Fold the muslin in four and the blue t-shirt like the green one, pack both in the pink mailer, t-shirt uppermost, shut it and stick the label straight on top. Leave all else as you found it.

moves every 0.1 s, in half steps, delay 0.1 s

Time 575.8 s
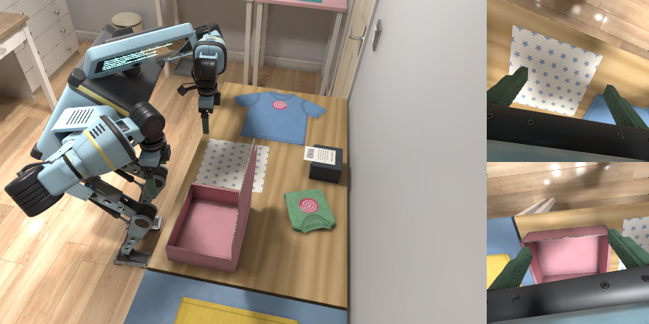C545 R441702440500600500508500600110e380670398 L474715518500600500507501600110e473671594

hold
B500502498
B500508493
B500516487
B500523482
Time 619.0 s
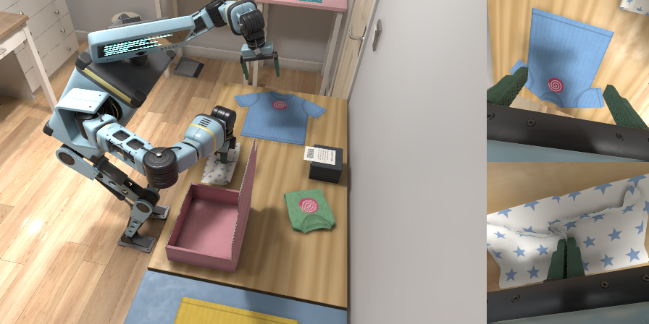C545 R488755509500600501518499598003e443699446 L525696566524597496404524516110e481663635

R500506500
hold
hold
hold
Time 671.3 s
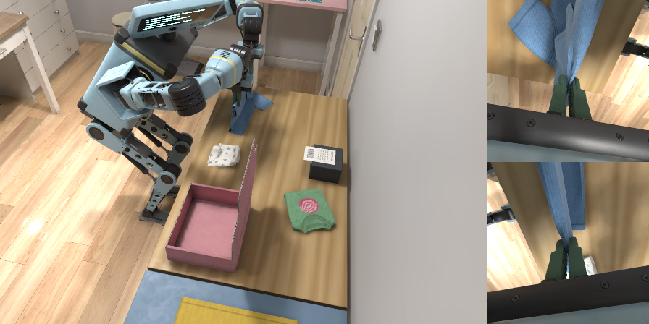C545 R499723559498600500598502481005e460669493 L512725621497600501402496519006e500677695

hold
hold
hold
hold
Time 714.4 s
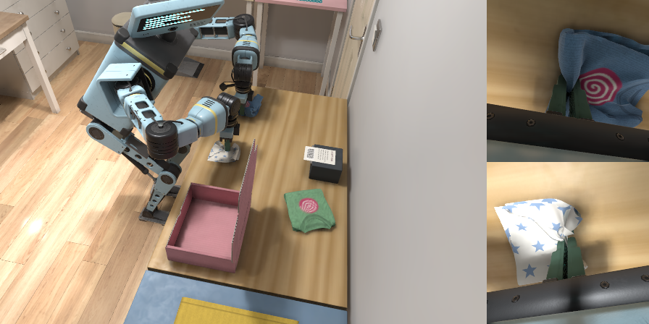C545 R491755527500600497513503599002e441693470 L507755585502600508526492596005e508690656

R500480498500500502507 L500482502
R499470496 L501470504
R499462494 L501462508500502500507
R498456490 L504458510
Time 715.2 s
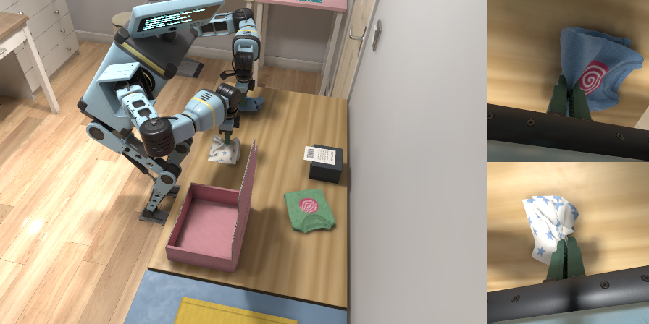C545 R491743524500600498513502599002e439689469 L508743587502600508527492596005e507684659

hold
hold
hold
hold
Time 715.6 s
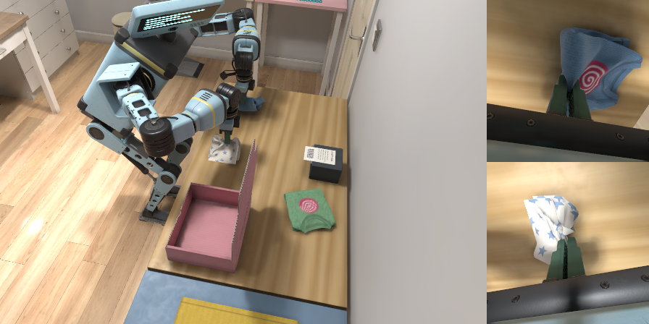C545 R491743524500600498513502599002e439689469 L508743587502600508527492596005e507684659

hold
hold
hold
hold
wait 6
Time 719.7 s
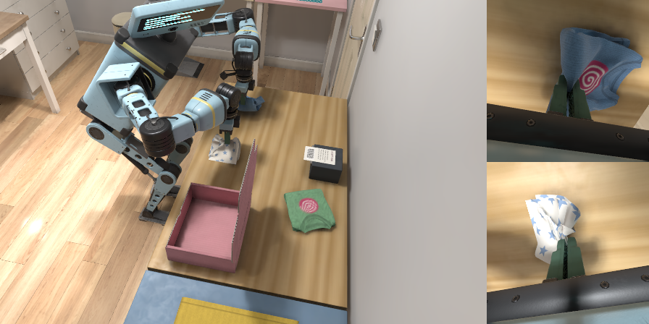C545 R491743524500600498513502599002e439689469 L508743587502600508527492596005e507684659

hold
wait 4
R499490496 L503488506500498500500
R499478494 L504474511
R499470494502502500500 L505464517
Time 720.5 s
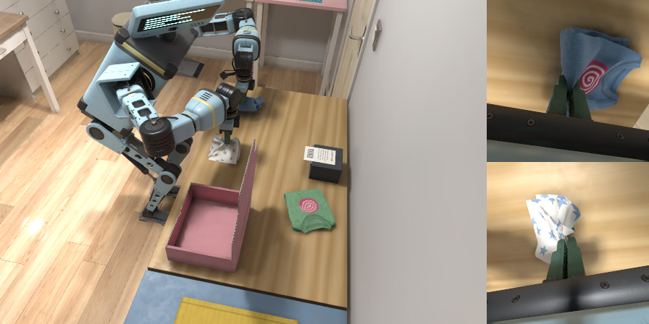C545 R491742524500600498513502599002e438689469 L508743588502600508526492596005e507684660

R499464494 L505458519
R499458494502502500500 L508448521500498500500
R499452494502502500500e492476501 L506438525
R501446496502504500500 L505430530500496500500
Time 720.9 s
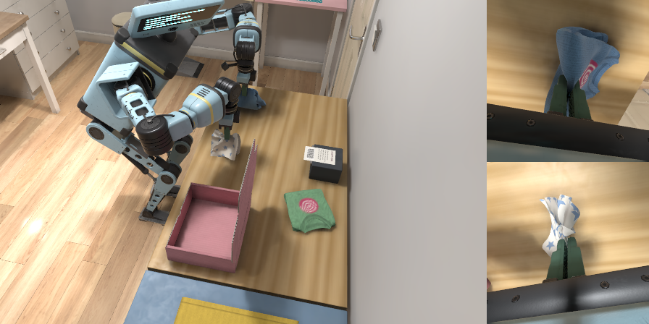C545 R491734522500600499514501599002e437687469 L509733592502600508525492596005e506679664

R502442498 L503424530500496498500e486458527
R504442499500502502500 L501422528502496498500e484456523
R506444501500504502500 L501420528501498496500e483458519
R508450501 L500426526501498496500e483462519
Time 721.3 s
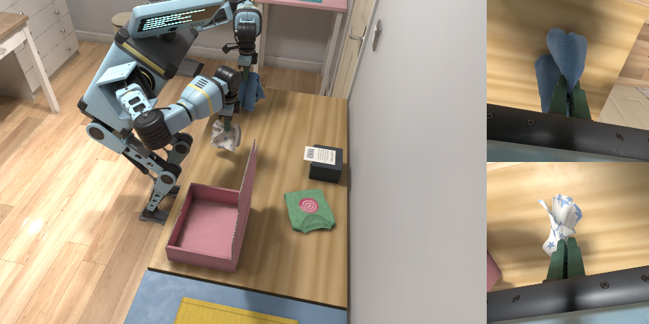C545 R491722522500600500516500599002e436681470 L510717598503600508523492597005e503671669

R511454502500502500500 L498434523501496496500
R511464504500502500500 L497444519
R509470503 L498452514502498498500
R507476505500502500500 L498462511500498498500
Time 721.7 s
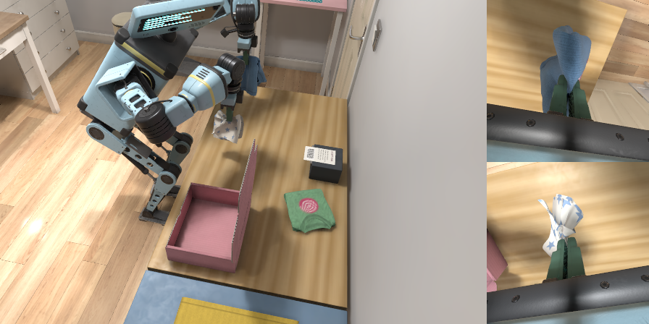C545 R493712522499600501518500598002e439677472 L510702603506599509520490597005e500664673

R507482503 L495468509
R504490501 L499482506
L500494502
hold
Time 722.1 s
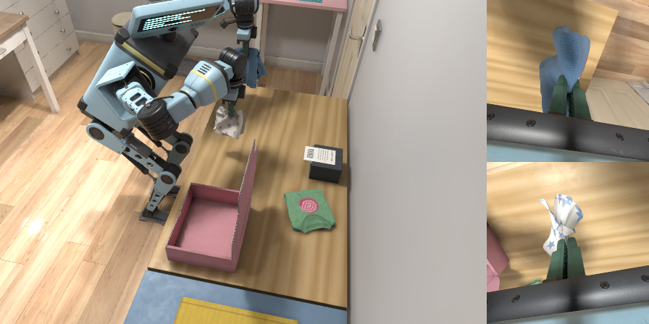C545 R494708523499600501519500598002e440675473 L509695605506599508520490598005e498661674

hold
hold
hold
hold
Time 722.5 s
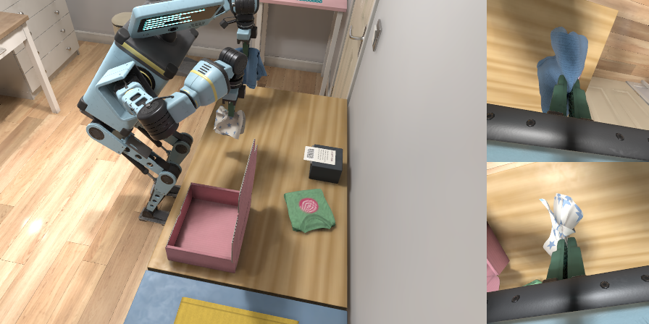C545 R494708523499600501519500598002e440675473 L509695605506599509519490598005e498661674

hold
hold
hold
hold
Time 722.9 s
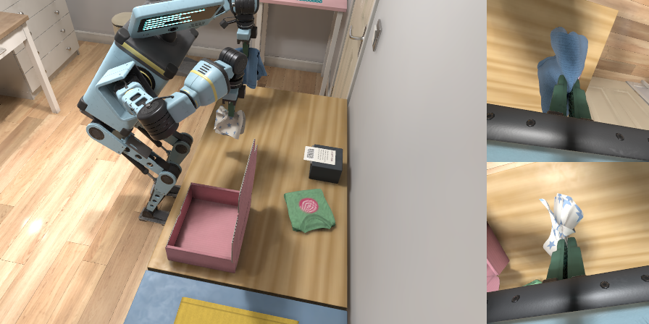C545 R494708523499600501519500598002e440675473 L509695605506599509519490598005e498661674

hold
hold
hold
hold
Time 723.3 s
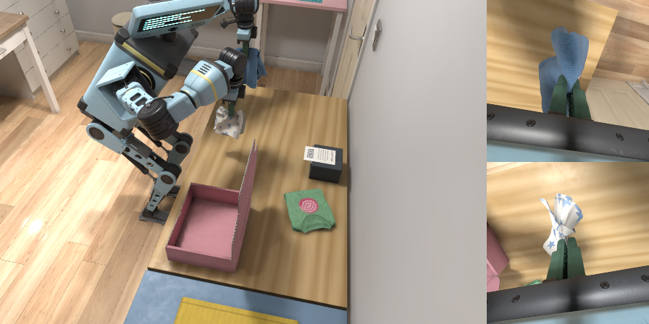C545 R494708523499600501519500598002e440675473 L509695605506599509519490598005e498661674

hold
hold
hold
hold
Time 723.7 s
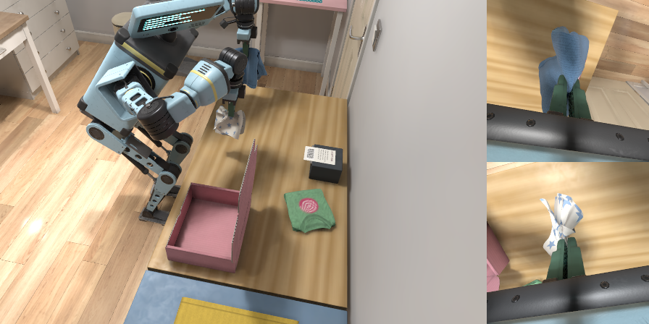C545 R494708523499600501519500598002e440675473 L509695605506599509519490598005e498661674

hold
hold
hold
hold
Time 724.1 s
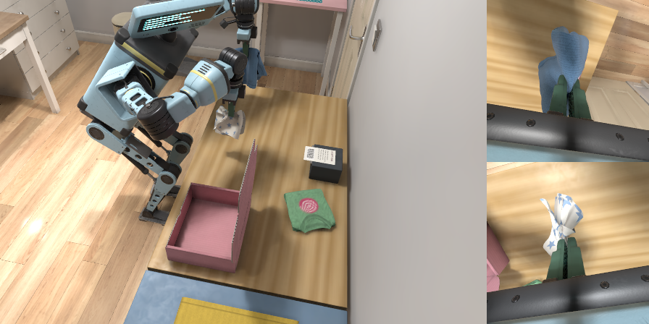C545 R494708523499600501519500598002e440675473 L509695605506599509519490598005e498661674

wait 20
B500498500
B500495500
B501491500
R500500498 B501488500
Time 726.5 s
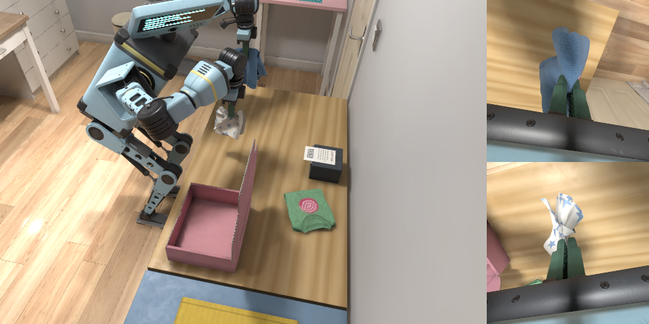C545 R494708522499600500519500598002e440675472 L509695604506599508519490598005e498661673

B501485500
B501482500
B501479500
B501477500
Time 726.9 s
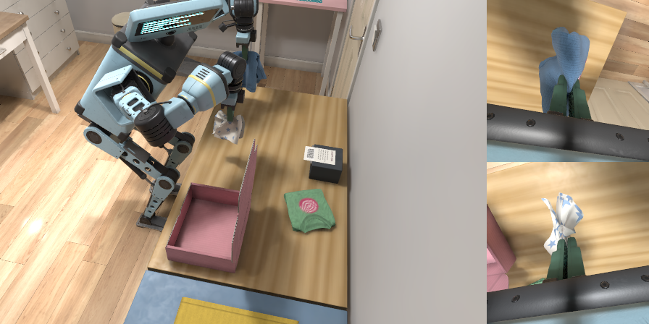C545 R493708515499600500519500598002e439675466 L508695597506599508519490598005e498661667

B501474500
B502472500
B502470501
B502468501
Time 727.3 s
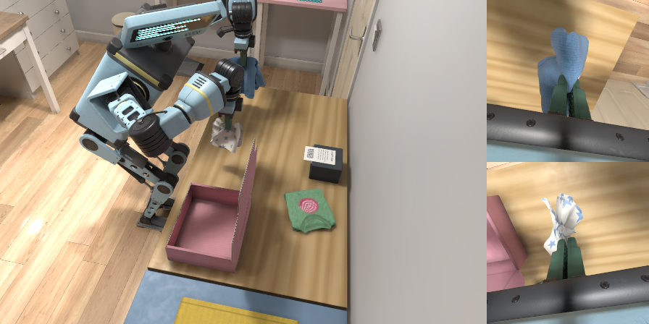C545 R492708503499600500519500598002e438675455 L507695585506599509519490598005e496661655

B502466500
B502464500
B502463500
B502463500
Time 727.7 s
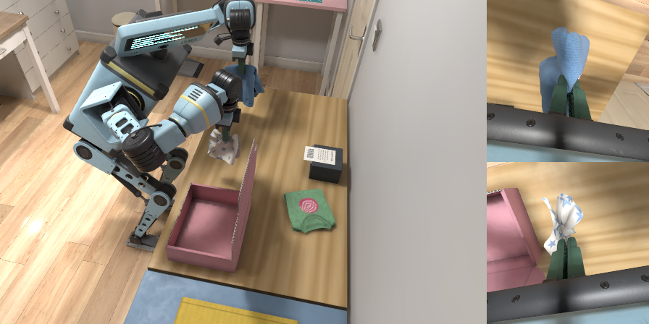C545 R490708488499600501519500598002e436675440 L505695570506599509519490598005e494661641

B502462500
B502461500
B502461500
B502461500
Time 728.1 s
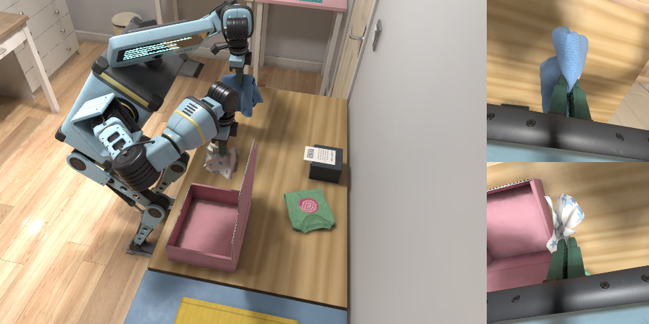C545 R487708471499600501519500598002e434675424 L502695554506599509519490598005e492661624

B502462500
B503462501
B503463501
B502464500
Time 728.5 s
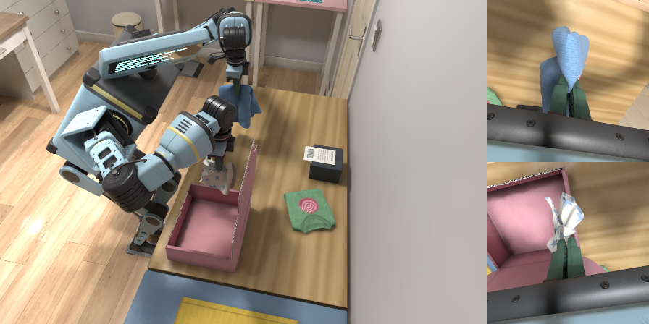C545 R485708455499600501519500598002e432675407 L500695537506599509519490598005e490661607

B501466500
B502468500
B502470500
B502472500
